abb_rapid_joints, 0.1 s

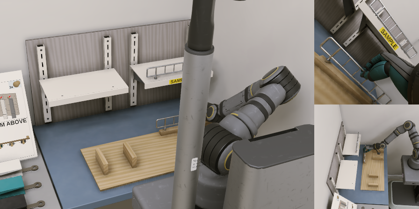R joints 76 64 47 111 -37 -28 -27, 548 -183 853, 50 0 -86, 86 0 50, 0, tips 13 35 104, 18 46 105, 4 44 106. Torso joints 569. Base. Camera -694 539 1775, 77 -37 -53, -41 -91 4
MoveAbsJ [75.9,64.4,46.8,110.9,-37.4,-28.1,-26.6], vmax, fine, tool0;
g_MoveTo 0.0;
Set_thumb [12.9,34.7,104.3];
Set_index [17.6,45.8,105.0];
Set_middle [3.6,43.6,105.8];
Set_torso [569.4];
Set_base [0.0,0.0,0.0];

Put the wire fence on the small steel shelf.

MoveAbsJ [76.2,63.4,47.2,111.5,-37.0,-27.8,-26.3], vmax, fine, tool0;
g_MoveTo 0.4;
Set_thumb [12.9,37.2,104.3];
Set_index [17.5,45.1,104.8];
Set_middle [3.7,42.4,105.2];
Set_base [-0.1,-0.1,0.0];
